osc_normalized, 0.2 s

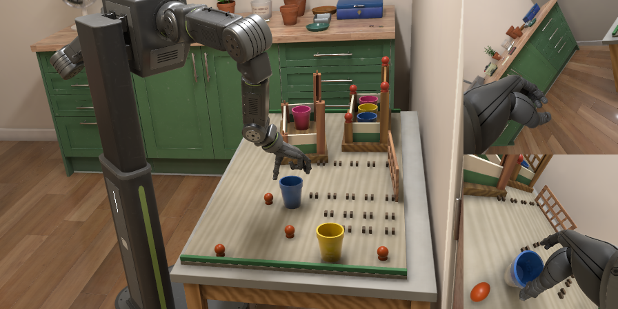R 233 -447 119, 0 0 -100, 96 -29 0, 81, tips 13 -9 104, 19 89 104, 5 89 105, -8 34 55, -18 33 50. L 240 495 249, -1 3 -100, -90 -43 -1, 16, tips 12 -25 105, 20 -53 106, 5 -54 105, -8 -34 56, -18 -33 50. Base. Camera -662 -1671 910, 45 79 -43, 84 -54 -10

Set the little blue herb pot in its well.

[0.001, 0.003, -0.097, 0.000, 0.000, 0.000, -1.00, 0.000, 0.000, 0.000, 0.000, 0.000, 0.000, 0.000, 0.000, 0.000, 0.000, 0.000, 0.000, 0.000, 0.000, 0.000, 0.000, 0.000, 0.000, 0.000, 0.000, 0.000, 0.62, 0.000, 0.000, 0.000, 0.000, 0.000, 0.000, 0.000, 0.000, 0.000, 0.000, 0.000, 0.000, 0.000, 0.000, 0.000, 0.000, 0.000, 0.000]
